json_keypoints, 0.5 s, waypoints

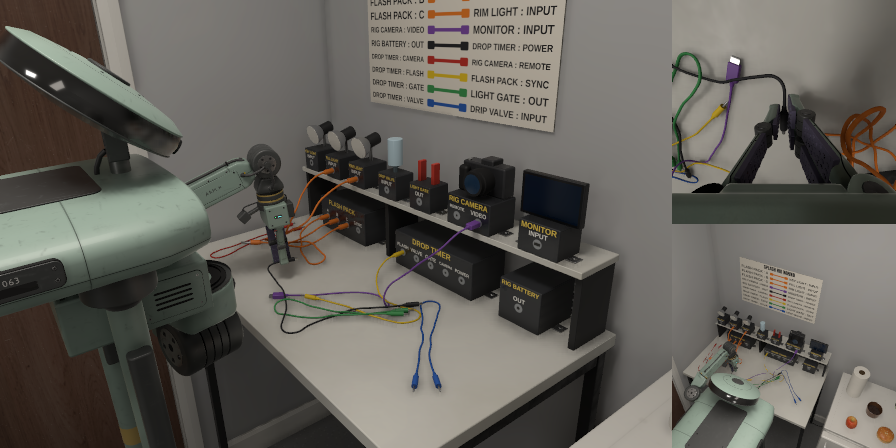R 541 296 69, 8 -2 -100, 23 97 0, 9. Base. Camera 4 -787 630, 50 78 -37, 83 -56 -6
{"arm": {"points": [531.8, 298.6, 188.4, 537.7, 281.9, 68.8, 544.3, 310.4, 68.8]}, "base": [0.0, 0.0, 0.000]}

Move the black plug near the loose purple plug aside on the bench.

{"arm": {"points": [493.5, 331.9, 198.5, 506.3, 327.2, 78.9, 497.3, 345.0, 78.9]}}
